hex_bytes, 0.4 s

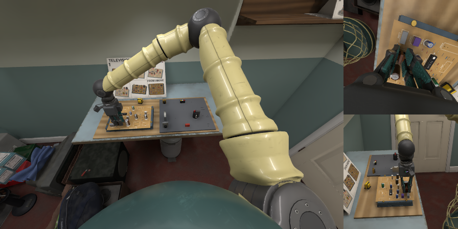R -316 559 486, 0 100 0, -7 0 100, 18. Camera 628, 0 72 70, 100 0 0

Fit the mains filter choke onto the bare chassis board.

800808860800800800FF6
